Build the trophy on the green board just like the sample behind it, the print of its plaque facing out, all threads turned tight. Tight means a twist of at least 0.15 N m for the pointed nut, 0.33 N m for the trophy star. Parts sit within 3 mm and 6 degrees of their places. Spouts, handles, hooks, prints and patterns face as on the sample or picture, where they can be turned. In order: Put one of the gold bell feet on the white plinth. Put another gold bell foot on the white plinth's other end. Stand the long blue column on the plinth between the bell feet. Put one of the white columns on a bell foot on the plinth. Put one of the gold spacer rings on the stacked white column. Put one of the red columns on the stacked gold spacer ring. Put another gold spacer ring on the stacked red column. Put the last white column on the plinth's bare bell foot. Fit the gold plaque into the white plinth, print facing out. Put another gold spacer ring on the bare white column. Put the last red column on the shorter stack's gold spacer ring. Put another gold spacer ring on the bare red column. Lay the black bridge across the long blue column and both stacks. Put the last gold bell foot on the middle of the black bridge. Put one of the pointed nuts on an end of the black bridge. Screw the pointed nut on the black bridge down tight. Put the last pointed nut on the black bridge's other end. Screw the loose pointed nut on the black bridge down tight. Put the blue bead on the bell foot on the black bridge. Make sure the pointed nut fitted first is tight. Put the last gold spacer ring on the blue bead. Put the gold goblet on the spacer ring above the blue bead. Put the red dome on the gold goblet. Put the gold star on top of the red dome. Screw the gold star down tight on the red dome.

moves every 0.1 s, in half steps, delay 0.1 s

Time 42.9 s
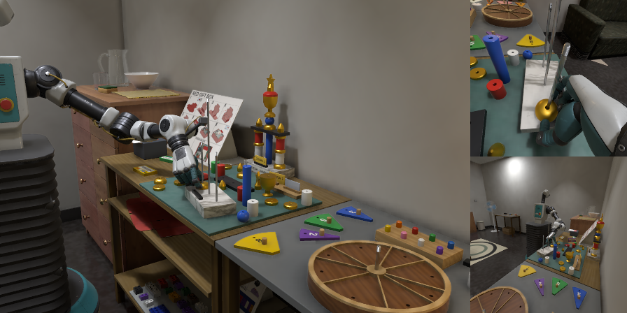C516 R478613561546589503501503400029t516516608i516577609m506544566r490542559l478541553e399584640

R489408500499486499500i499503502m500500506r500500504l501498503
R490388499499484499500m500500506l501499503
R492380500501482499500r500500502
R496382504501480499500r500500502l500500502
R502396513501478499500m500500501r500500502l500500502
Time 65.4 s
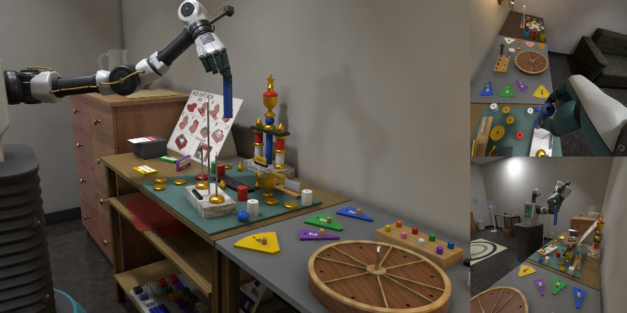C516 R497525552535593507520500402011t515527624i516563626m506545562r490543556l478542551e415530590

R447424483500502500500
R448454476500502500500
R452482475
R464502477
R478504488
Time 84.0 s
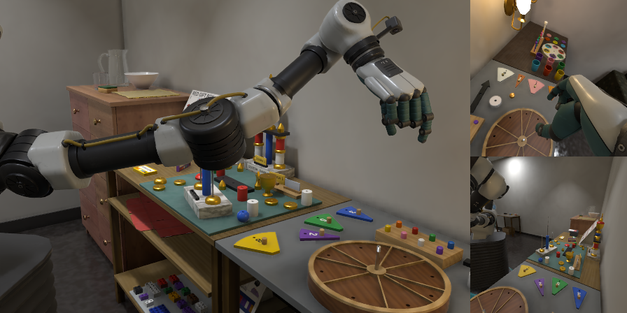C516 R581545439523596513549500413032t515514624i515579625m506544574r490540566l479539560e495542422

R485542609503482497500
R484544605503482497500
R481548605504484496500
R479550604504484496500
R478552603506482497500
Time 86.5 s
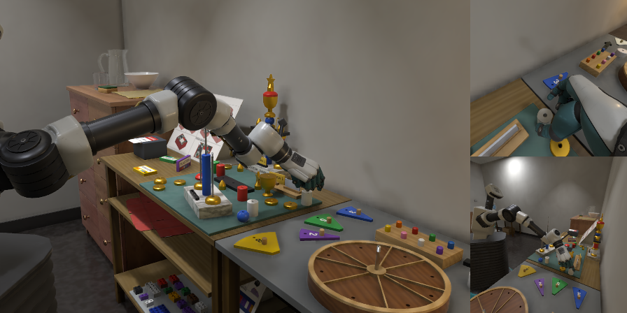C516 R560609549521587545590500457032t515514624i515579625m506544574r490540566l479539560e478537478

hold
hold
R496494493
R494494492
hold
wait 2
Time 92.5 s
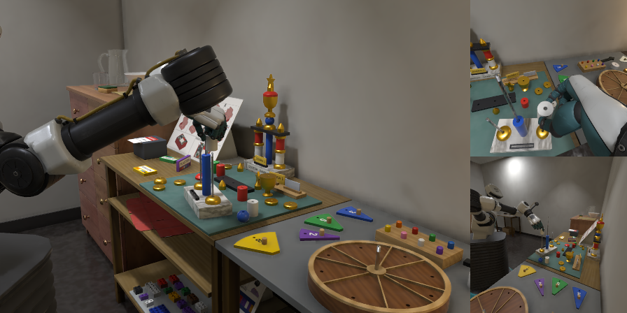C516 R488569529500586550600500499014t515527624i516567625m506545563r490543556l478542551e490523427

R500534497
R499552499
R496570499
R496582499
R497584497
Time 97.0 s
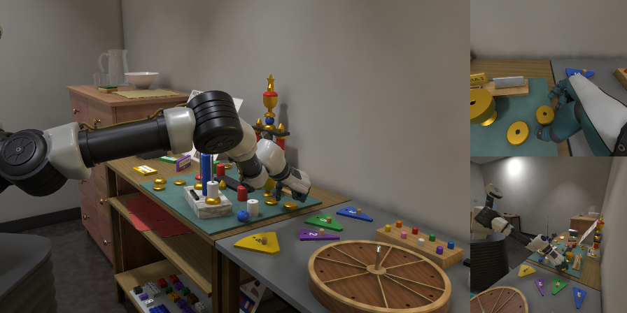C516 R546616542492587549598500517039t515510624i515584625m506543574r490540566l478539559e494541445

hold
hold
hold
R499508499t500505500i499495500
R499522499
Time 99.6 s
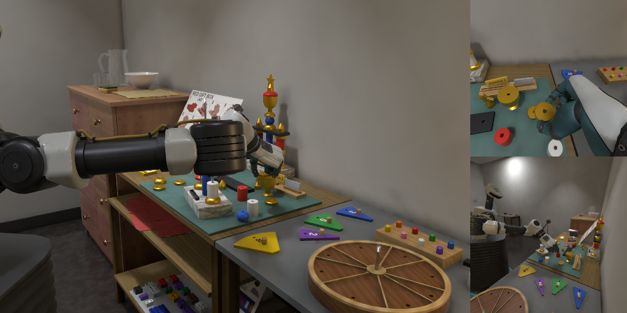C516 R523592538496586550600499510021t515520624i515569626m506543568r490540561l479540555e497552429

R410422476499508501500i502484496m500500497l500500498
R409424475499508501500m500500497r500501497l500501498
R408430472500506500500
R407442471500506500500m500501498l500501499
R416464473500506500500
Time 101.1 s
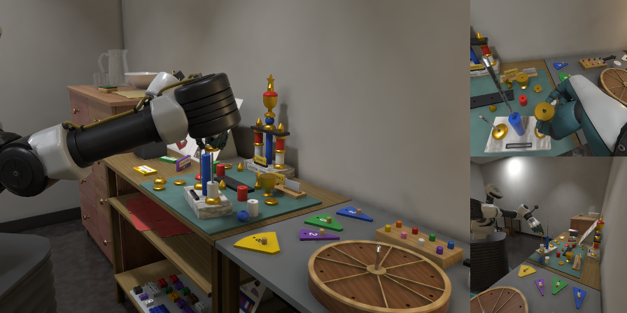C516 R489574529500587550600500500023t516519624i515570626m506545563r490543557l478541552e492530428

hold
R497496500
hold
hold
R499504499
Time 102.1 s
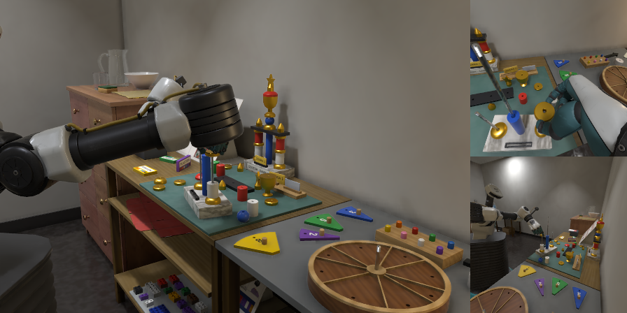C516 R489579529499587550600501500023t516519624i515570626m506545563r490543557l478541552e495538429

R497574497
R499572499
R499554499
R499534499
R497514497
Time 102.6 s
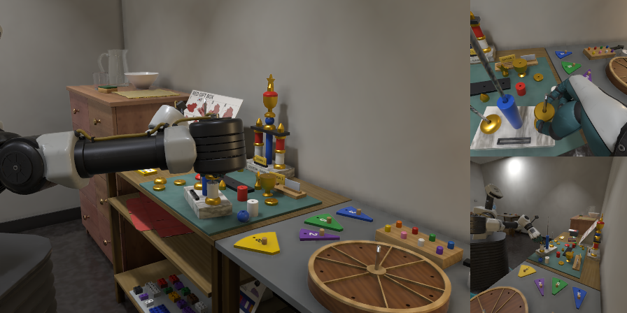C516 R489596529499587550600501500023t516519624i515570626m506545563r490543557l478541552e496549430

hold
hold
R497496500
hold
hold
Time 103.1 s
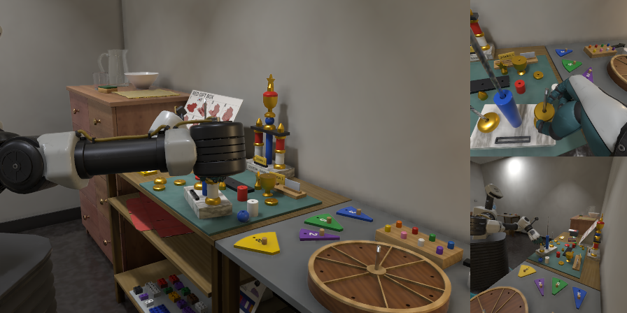C516 R489597529499587550600501500023t516519624i515570626m506545563r490543557l478541552e496549430

hold
R499498499t500504499i500496499
Rt501500500i500499500
R499496499t500498500i500502500
R499488499t500496500i500504500
R498464496499498499500t499491500i500512500m500499503r500500502l500500502
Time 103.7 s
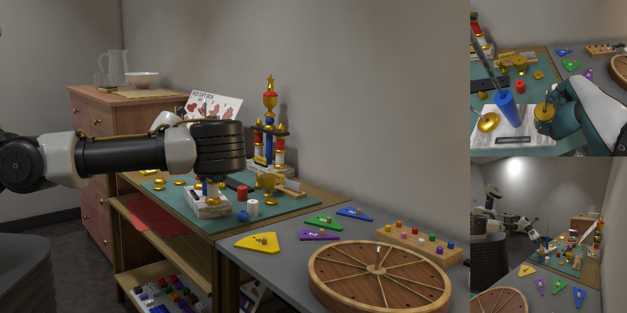C516 R489597529499587550600501500026t517518624i515572626m506545563r490543557l478541552e496550430

R497438494t499493500i500510499m500499506r500498503l501498503
R496418502499492499500t499498500i500506499m500498507r500499503l501498503
R499412513499488499500m500500506r500497504l501499503
R507428528500484500500i500499500m500500505r500498504l501499503
R517450540503482500500
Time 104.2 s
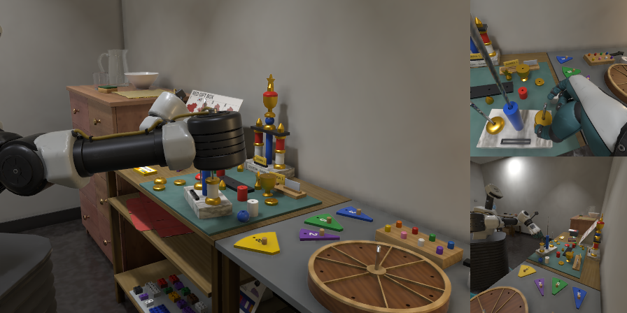C516 R489582530497587548600501506035t515512624i515581625m506544571r490540561l479539556e495539429

R533480550506478500500r500500502l500500502
R549504554506476500500r500500502
R560532550507472501500l500500501
R565554542507470501500r500500502l500500501
R561574535506470500500r500501501
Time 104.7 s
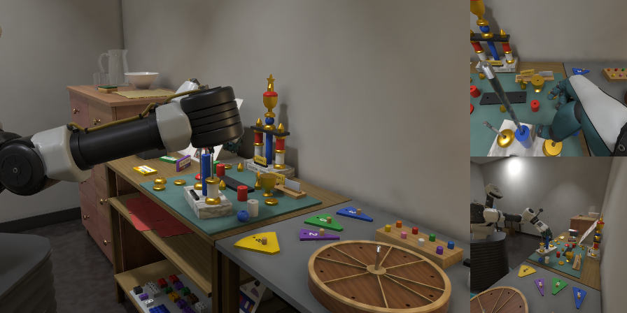C516 R499582542486586550596501526034t515513624i515581625m506544574r490539565l479539559e495542430

R556584533503474500500
R542584537501476499500
R530582541500480497500
R513574545496484496500
R499566542494486497500
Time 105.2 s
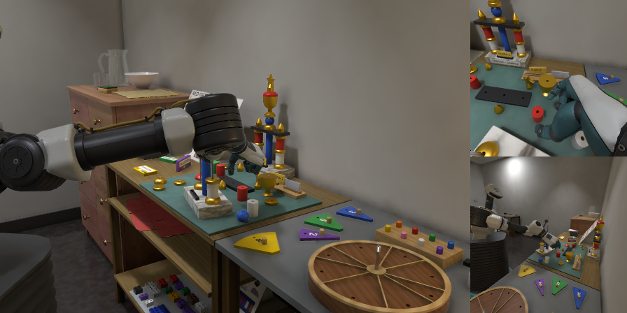C516 R511602552476585547589500546034t515513624i515581625m506544574r490540566l478539559e493535442

R492542529
R495518509499496499500
hold
hold
hold
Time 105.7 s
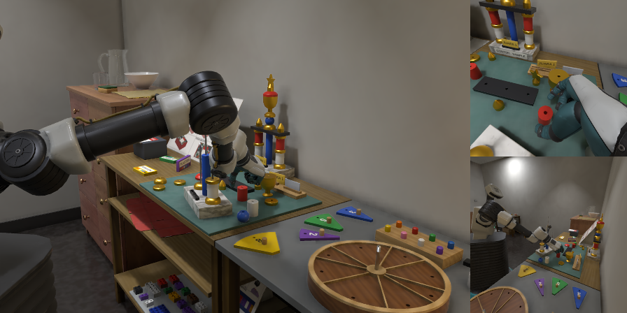C516 R510610557475587543586500550034t515513624i515581625m506544574r490540566l478539559e490533450

hold
R499496499
hold
R498496496
hold
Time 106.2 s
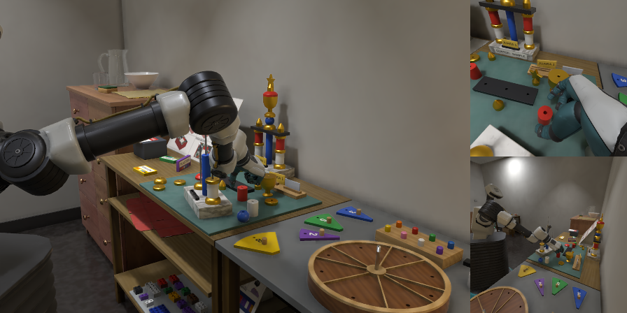C516 R510610557475587543586500550034t515513624i515581625m506544574r490540566l478539559e490533450

hold
hold
R499510499t500505500i500495500
R499522499
R500528497i500495500
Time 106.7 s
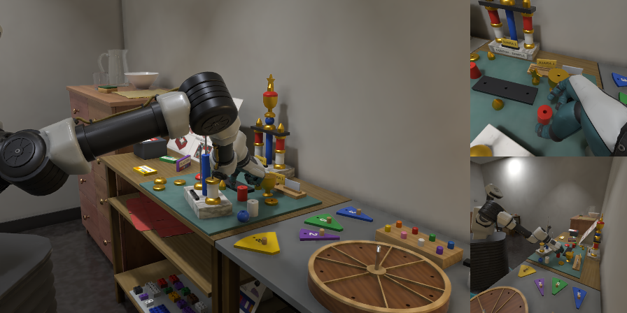C516 R510612557475587543586500550029t515516624i515577625m506544574r490540566l478539559e490534451

R497520497t500504500i500495500
R498508496t500504500i500495500
R497500497t500504500i500495500
Rt500504500i500495500
Rt500504500i500495500
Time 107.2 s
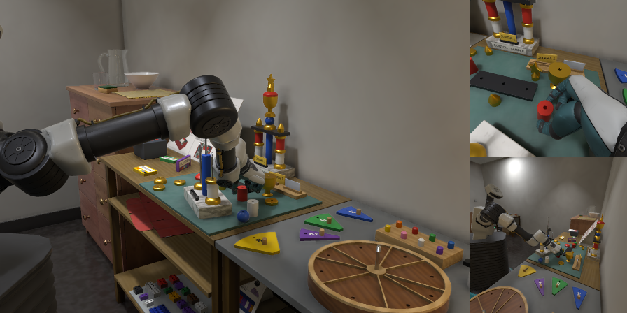C516 R510616557475587543586500550021t515521624i515570625m506544574r490540566l478539559e490535452

Rt500504500i500495500
Rt500504500i500495500
Rt499500500i500499500
Rt500506498i501494498r500500499
Rt501513497i502488496m500500497r500500497l501501498
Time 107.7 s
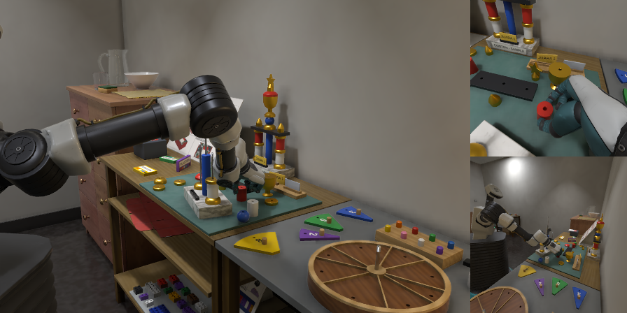C516 R510616557475587543586500550016t515524624i515567625m506544574r490540566l478539559e490535452

R503478494500502500500t501518495i502483495
R508448488500504500500m500500497r500500497l501501497
R518422475500508500500t502517496m500500497r500500497
R521412460501512499500t502516496m500500497l500500498
R511412450500518500500m500500497r500500497l500500498
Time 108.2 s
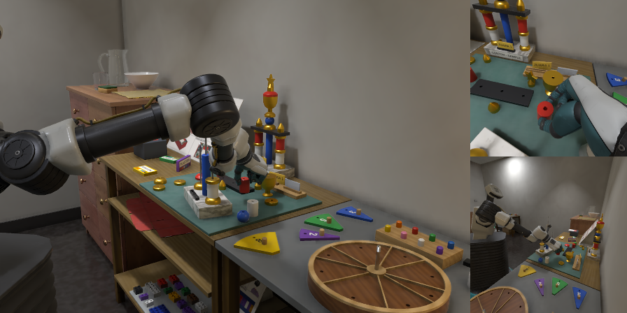C516 R514604553477586545589500546014t515525624i515566625m506544569r490540561l479540556e493535443

R487410447499520499500
R462408450497522500500m500500497r500501497l500501498
R446406452499524499500
R440404453500528500500m500500497r500501498l500501498
R439404448500530500500
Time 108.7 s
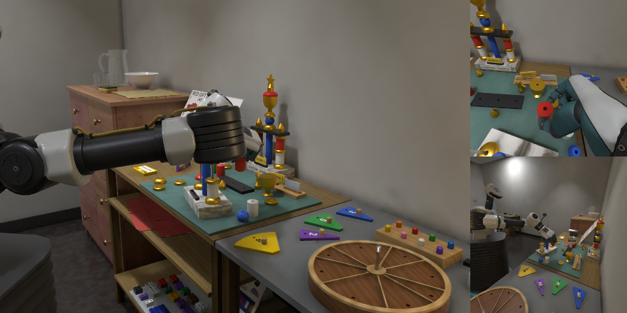C516 R506582542486587548596500528014t515525624i515566625m507544565r490541558l478541553e496544429

R439412445500530500500m500501498r499501498l500501498
R436424446499530499500
R436446454499528499500
R441474464500526500500
R455496477500518500500
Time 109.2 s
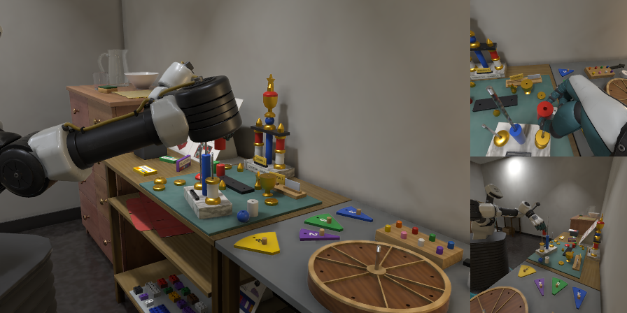C516 R491567530498587550600500505015t515525624i515566625m507545563r490542556l478542551e491527426

R476502488500510500500
hold
hold
R499494499
hold
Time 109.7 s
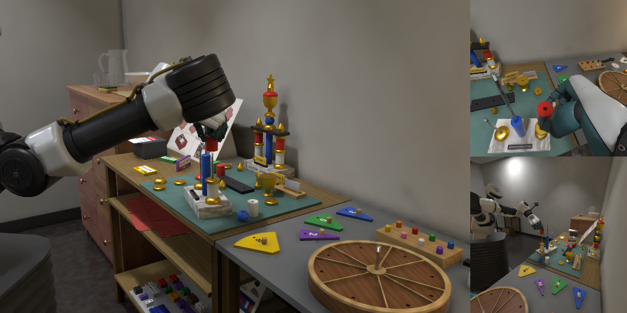C516 R489568529500587550600500500015t515525624i515566625m507545563r490542556l478542551e489523427

hold
hold
R497494500
hold
hold
hold
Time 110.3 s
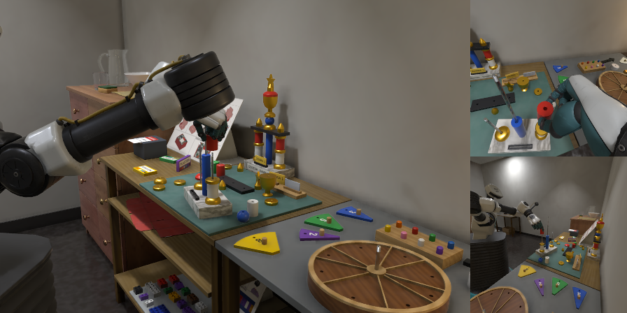C516 R489568529500587550600500500015t515525624i515566625m507545563r490542556l478542551e489522427

R499506499
R497518500503500500500
R497532500
R497544500
R499564499
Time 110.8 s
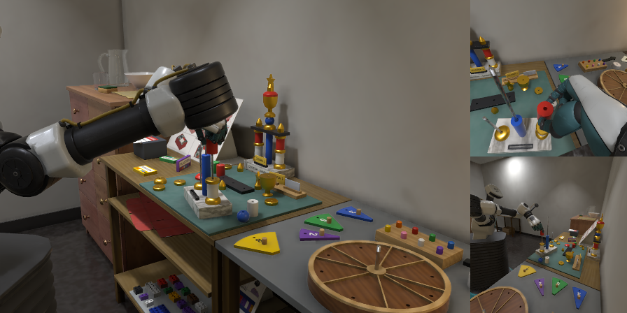C516 R489572529500586551600500500015t515525624i515566625m507545563r490542556l478542551e492530428

R497580497
R497572497
R497548497
R496522499
hold
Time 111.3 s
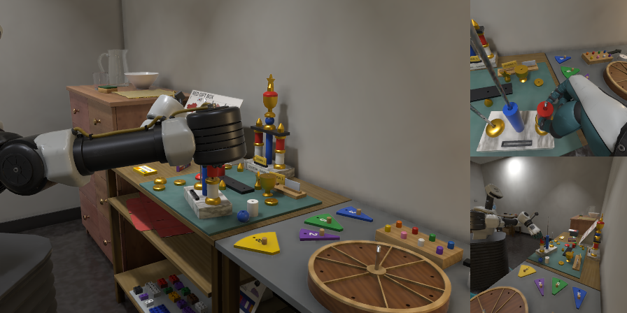C516 R489588529500586551600500500015t515525624i515566625m507545563r490542556l478542551e496545430

hold
hold
R499496499t502512497i502488497r500501500
Rt501504499i501496499
Rt500499500i500501500r500499500
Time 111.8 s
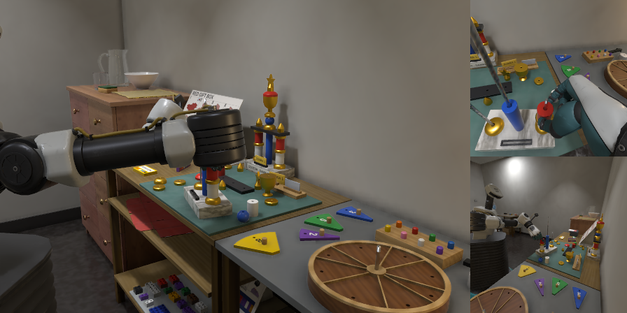C516 R489589529500586551600500500015t515525624i515566625m507545563r490542556l478542551e496545430

R499488499t500497500i500503500r500499500
R499468499500498500500t500495500i500505500
R503448503499496499500t500483500i500518500m500499505r500500503l500498504
R511442518499496499500t500487500i500516500m500498507r500499504l500499503
R522448535499494499500i500511500m500498508r500499507l501498506
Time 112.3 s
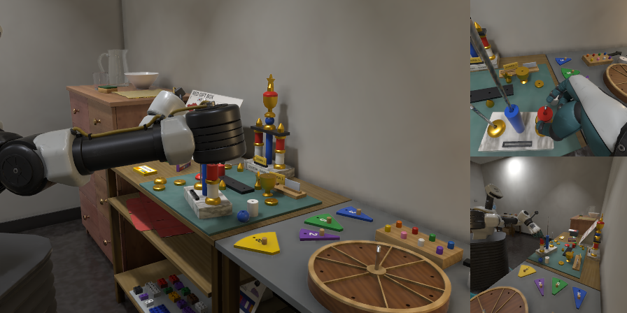C516 R490582530499586550600500502036t515511624i515582626m507544567r490541559l478540553e495538429

R540466545497492500500t500498500i500502500m500500506l501500503
R557488545499490501500r500500504l500500503
R576514536497490500500m500501502r500500502l500500502
R590536527497488500500r500500502
R591556520496486499500r500500502
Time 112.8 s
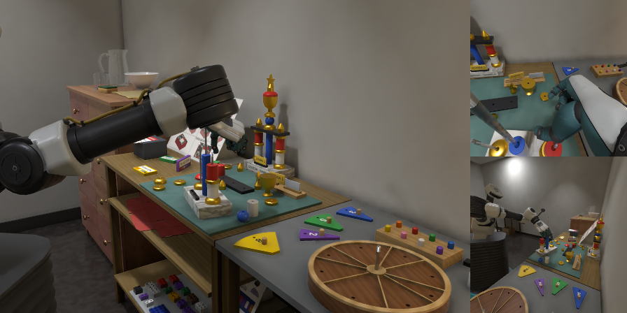C516 R505581540495588547599500510039t515509624i515584626m507544573r490540565l478540558e492530433

R584570518496486499500l501500501
R574582520494488497500
R567586522491490497500
R560590523490490496500l500499501
R557590524490490496500m500500501
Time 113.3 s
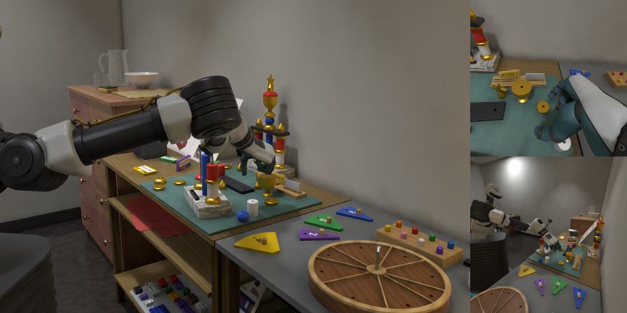C516 R522599545491590542598500520039t515509624i515584626m507544574r490540566l479540559e493533439

R549582521491490497500
R539566517493492499500
R522538509
hold
hold
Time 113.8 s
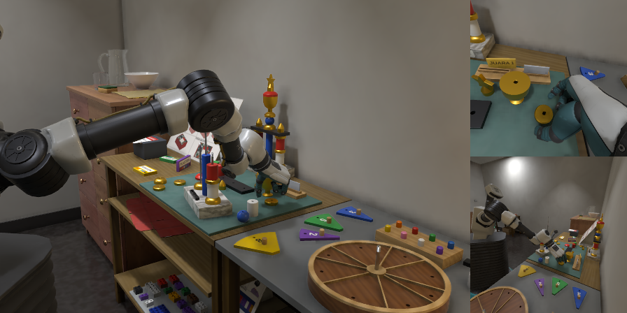C516 R532616550490593536597501526039t515509624i515584626m507544575r490540566l479539560e488533456

hold
hold
R498498496
R500498494
R500498494
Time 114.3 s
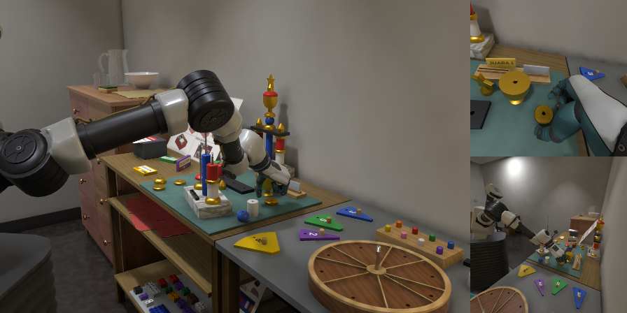C516 R532616549490593536597500526039t515509624i515584626m507544574r490540566l479539560e489533456

hold
hold
R499510499t500505500i500495500
R497522500
R497526497i500495500
R497520497t500504500i500495500
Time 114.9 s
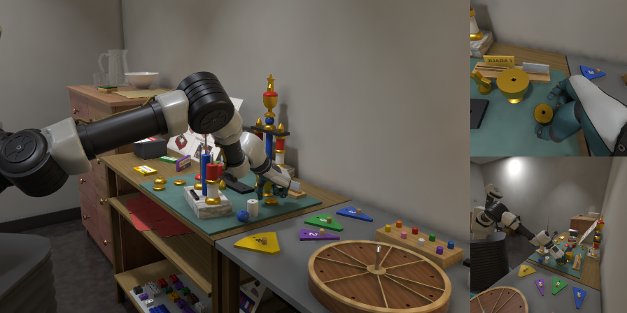C516 R532619549490593536597500526033t515513624i515580626m507544575r490540566l479539560e488534458

R498510496i500495500
R497502497t500504500i500495500
Ri500494500
Rt500505500
Ri500493500
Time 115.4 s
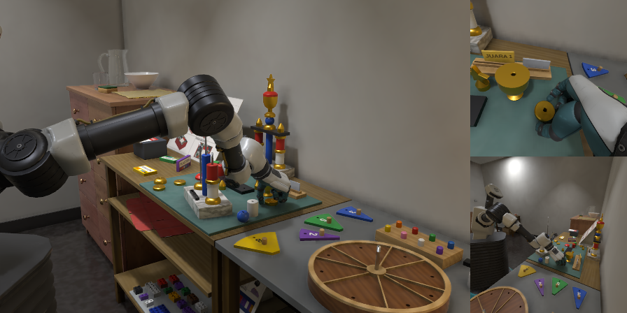C516 R532621549491593536597500526028t515517624i515576626m507544575r490540566l479539560e488535458

Rt499504500i500493499
Rt499504500i500492499
Rt499504500i500491499
Rt499501500i500498500
R494486497t500506499i501492499m500500499r500500499l500500499
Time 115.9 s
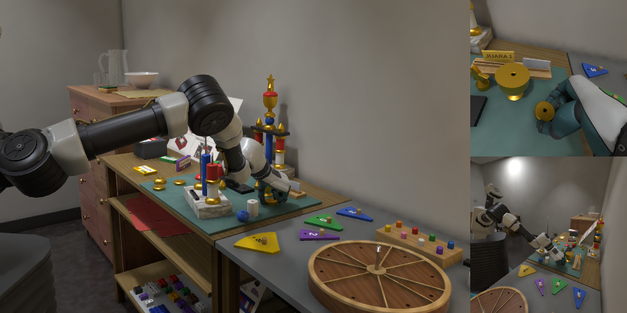C516 R532621549490593536597500526022t515520625i515572626m507544574r490540566l479539560e488535458

R490460496t501512498i502486497m500500497r500500497l501500497
R480426495t501513497
R466406490501502499500t500508498i501492498m500500497r500500497l501501497
R453398486t500506499i500494499m500500497r500500497l501501497
R447402483500504500500t501507499m500500497
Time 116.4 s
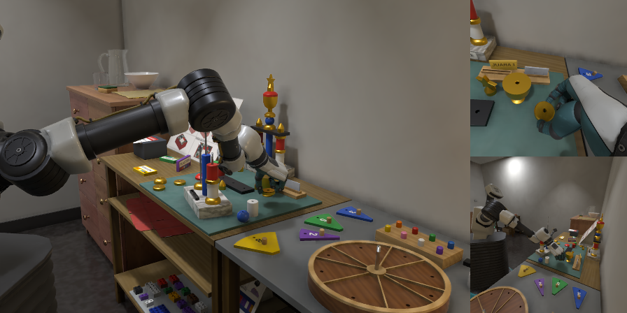C516 R528608548491593537597500525021t515520624i515570625m507544571r490540563l479539556e490530449

R446402482t501509498i501492498m500500497r500500497l500500498
R444406478497504500500t501511498i502490497m500500497r500500497l500500498
R441410472t501512498i502488497m500500497l500500498
R435416467500504500500t501514498i502487497m500500497r500501497l500501498
R428426460t501515497i502485497m500500497
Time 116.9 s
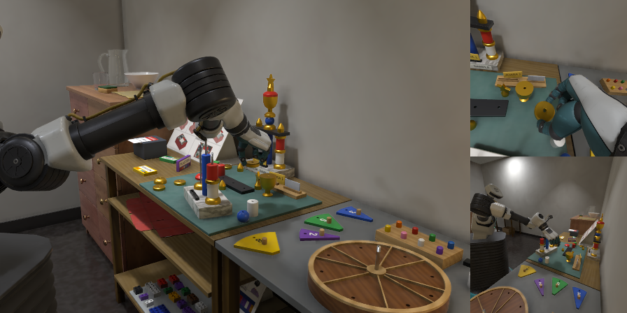C516 R515585543492593536598500522021t515521624i515570625m507544566r490540559l479540553e490524437

R421436456500504500500l500501499
R418448453499504501500m500501498r500501499l500501499
R415458453499504501500t501515497
R422474457499504501500
R435496464r499501499
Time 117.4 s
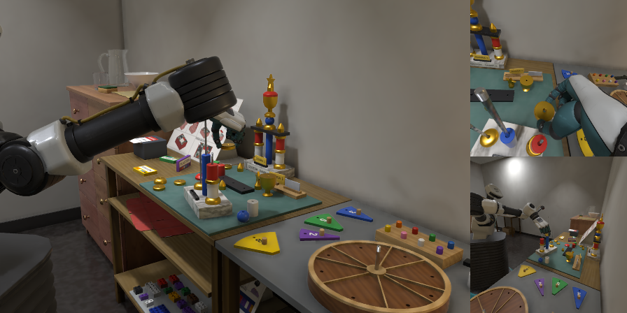C516 R496572533493593537598500519021t515521624i516570625m507545563r490542556l478541551e490524428

R457508476500502500500
R478506488t501513497i501488497
Rt501508499i500493499r500501500
Rt501506499i500494499
Rm500500501
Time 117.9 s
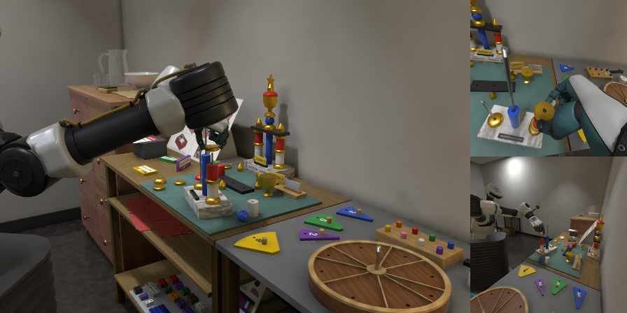C516 R489573529494593537598500518022t516521624i515571626m507545563r490543556l478542551e491526427

Rr500500501l500500501
hold
R497498500
R496498502
hold
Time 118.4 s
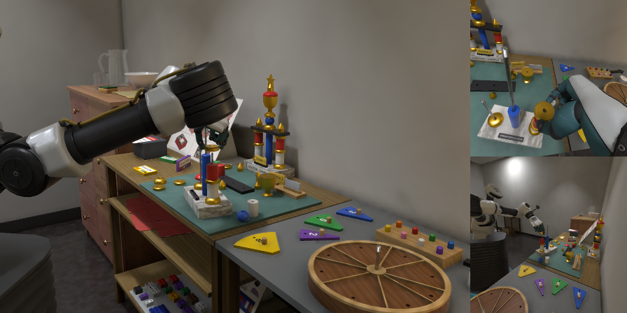C516 R489574529494593537598500518022t516521624i515571626m507545564r490543557l478542552e491526428

hold
hold
R500504497
R500514497
R500528497
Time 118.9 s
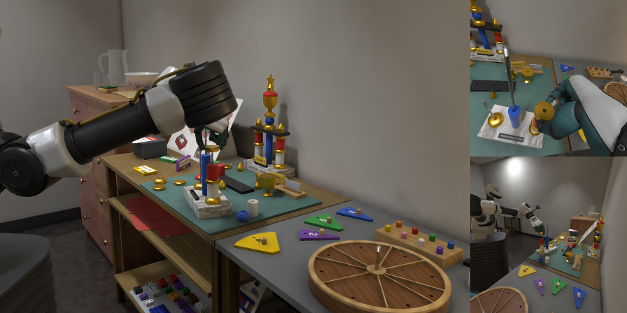C516 R489575529494593537598500518022t516521624i515571626m507545564r490543557l478542552e491527428

R499536499
R499538499
R499532499
R499518499
hold
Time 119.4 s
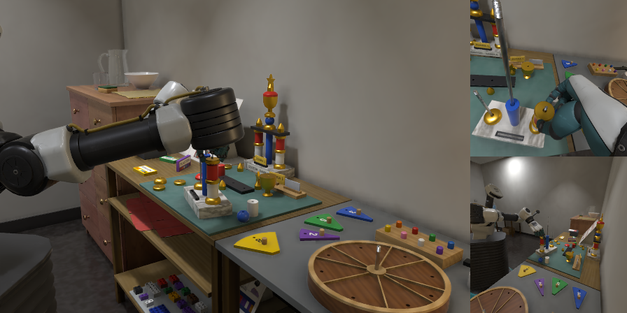C516 R489584529494593537598500518022t516521624i515571626m507545564r490543557l478542552e494537429

R496496499
hold
hold
Rt500503499i501497499
R499498499t500501500i500499500
R499496499t500498500i500502500
